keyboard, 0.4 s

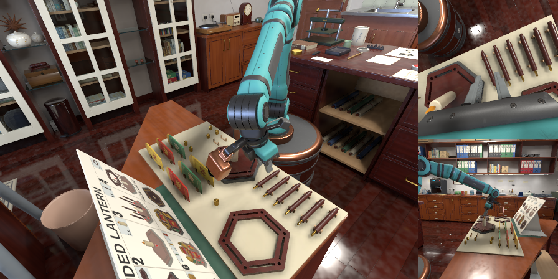R 150 456 483, 31 94 16, 45 0 -89, 28. Base. Camera 546, -3 58 81, 100 5 0

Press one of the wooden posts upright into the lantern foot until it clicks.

> d2 f22 s2 q5
